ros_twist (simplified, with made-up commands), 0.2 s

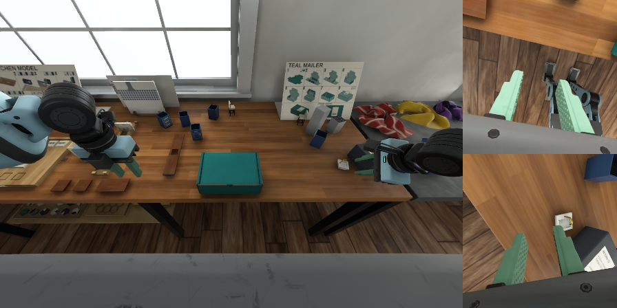R 454 -418 950, 46 0 -89, 87 -20 46, 32. L 407 290 990, 0 0 -100, 1 -100 0, 40. Base. Head 0 50. Camera 166 0 1359, 64 0 -77, 0 -100 0

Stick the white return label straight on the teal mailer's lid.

right_twist: {linear: {x: -0.003, y: -0.222, z: -0.020}, angular: {x: -0.12, y: -0.34, z: 0.35}}
right_gripper: {position: 0.031}
left_twist: {linear: {x: 0.000, y: 0.000, z: 0.000}, angular: {x: 0.00, y: 0.00, z: 0.00}}
left_gripper: {position: 0.040}
cmd_vel: {linear: {x: 0.000, y: 0.000}, angular: {z: 0.00}}
head: {pan: 0.00, tilt: 0.00}
